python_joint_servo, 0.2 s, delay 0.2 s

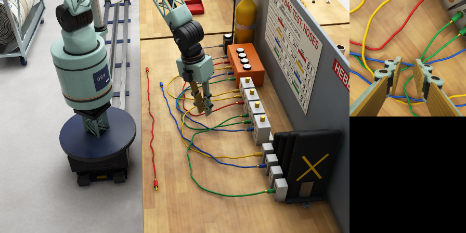R joints 14 39 98 9 35 -99, 862 -178 897, 17 4 -98, 97 -20 16, 28. Torso joints 34. Base. Camera 1419 -1261 1895, -41 64 -65, 86 51 -4
arm.servo_j([0.244, 0.674, 1.709, 0.150, 0.604, -1.730])
arm.gripper.move(0.028)
torso.move(0.034)
base.move(0.000, 0.000, 0.000)

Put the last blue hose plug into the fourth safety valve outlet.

arm.servo_j([0.226, 0.603, 1.875, 0.191, 0.595, -1.966])
